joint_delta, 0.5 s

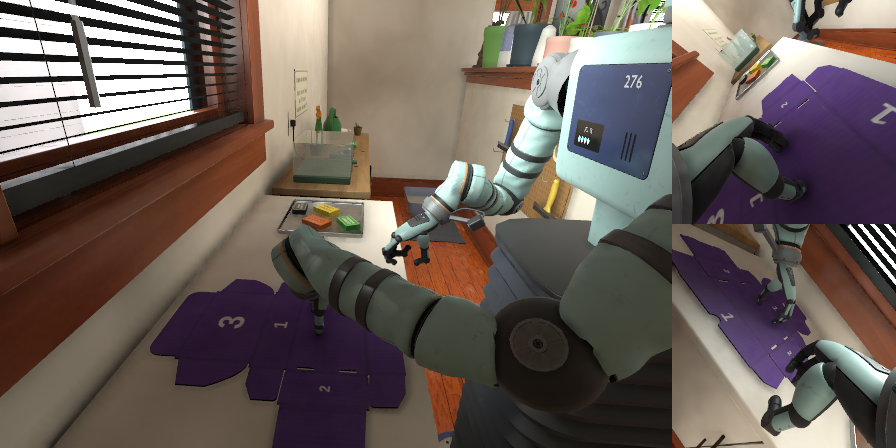R joints 5 27 -40 135 27 -101 70, 332 -112 58, 5 2 -100, 98 19 5, 22, tips 13 15 90, 14 63 91, 5 37 62. L joints 47 20 -41 71 91 -77 -23, 491 17 15, -7 -1 -100, -17 99 0, 48, tips 9 -10 104, 18 -70 105, 3 -71 104. Torso joints 257. Base. Camera 433 537 424, 6 -92 -40, -100 -8 2

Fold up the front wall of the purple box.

R602382381365364542537503t500499500i500503501m500500501 L492494500483500507481502t503502501i500500500m501500501 B500500500
